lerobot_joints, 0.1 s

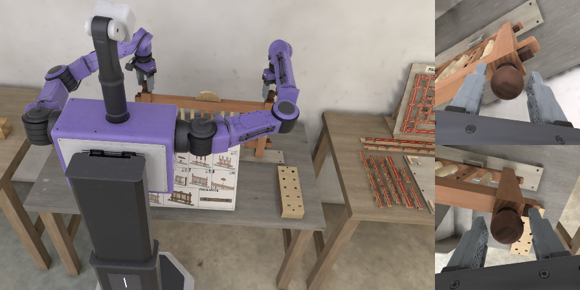R joints 96 73 95 76 -47 -126 -154, 510 -530 389, 0 0 -100, 36 -93 0, 52. L joints 83 14 111 82 27 138 152, 518 12 388, 0 0 -100, 64 77 0, 51. Torso joints 827. Base. Camera -744 -264 1276, 72 -3 -69, 2 -100 7
{"right_j1.pos": 95.6, "right_j2.pos": 73.3, "right_j3.pos": 95.3, "right_j4.pos": 76.0, "right_j5.pos": -46.7, "right_j6.pos": -125.7, "right_j7.pos": -154.3, "right_grip.pos": 55, "left_j1.pos": 82.9, "left_j2.pos": 14.0, "left_j3.pos": 111.3, "left_j4.pos": 82.1, "left_j5.pos": 27.1, "left_j6.pos": 138.4, "left_j7.pos": 152.4, "left_grip.pos": 55, "t1.pos": 826.7, "forward.pos": 0.0, "left.pos": 0.0, "turn_left.pos": 0.0}

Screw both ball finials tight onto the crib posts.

{"right_j1.pos": 95.7, "right_j2.pos": 73.3, "right_j3.pos": 95.3, "right_j4.pos": 76.1, "right_j5.pos": -46.6, "right_j6.pos": -125.8, "right_j7.pos": -154.2, "right_grip.pos": 13, "left_j1.pos": 82.9, "left_j2.pos": 14.0, "left_j3.pos": 111.3, "left_j4.pos": 82.2, "left_j5.pos": 27.1, "left_j6.pos": 138.4, "left_j7.pos": 152.5, "left_grip.pos": 20, "t1.pos": 826.7, "forward.pos": 0.0, "left.pos": 0.0, "turn_left.pos": 0.0}
